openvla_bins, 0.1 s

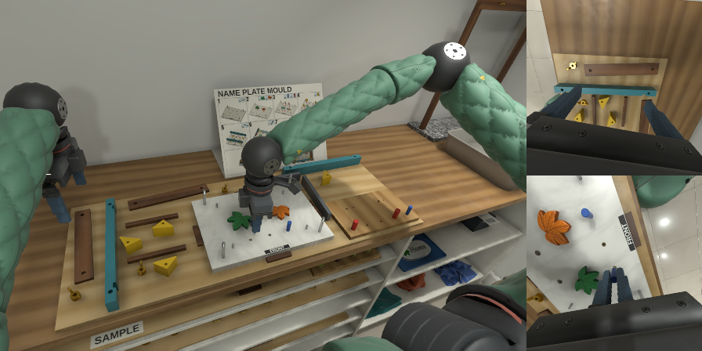R -20 126 758, -8 80 60, 21 60 -77, 11. L -414 47 643, -9 79 61, -20 -61 77, 110. Camera 647, 9 -79 -60

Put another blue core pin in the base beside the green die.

126 130 129 128 128 128 0 128 128 128 128 128 128 255
